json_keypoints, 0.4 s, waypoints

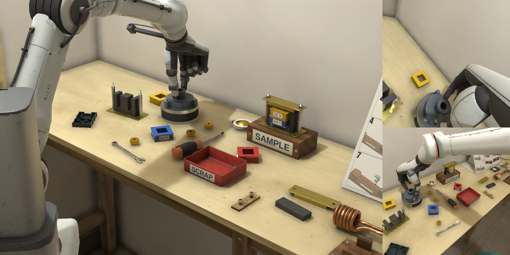R 666 -380 94, 1 0 -100, 90 -44 1, 26, tips 22 33 176, 22 100 178, 9 62 105, -14 57 94, -30 56 84. Base. Camera -1066 -263 799, 90 -8 -43, -8 -100 1
{"arm": {"points": [665.4, -379.6, 213.6, 645.6, -369.4, 93.4, 686.9, -389.8, 93.7], "thumb": [21.8, 33.4, 176.4], "index": [21.8, 99.6, 177.9], "middle": [8.9, 62.0, 105.0], "ring": [-13.9, 57.2, 93.5], "little": [-29.9, 55.6, 84.5]}, "base": [0.0, 0.0, 0.000]}

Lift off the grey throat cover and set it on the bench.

{"arm": {"points": [665.1, -379.3, 208.3, 645.2, -369.1, 88.1, 687.1, -389.8, 88.5], "thumb": [21.7, 34.2, 176.4], "index": [21.7, 98.6, 177.8], "middle": [8.9, 61.5, 105.5], "ring": [-13.9, 57.2, 94.2], "little": [-29.5, 55.6, 84.7]}, "base": [0.0, -0.1, 0.000]}
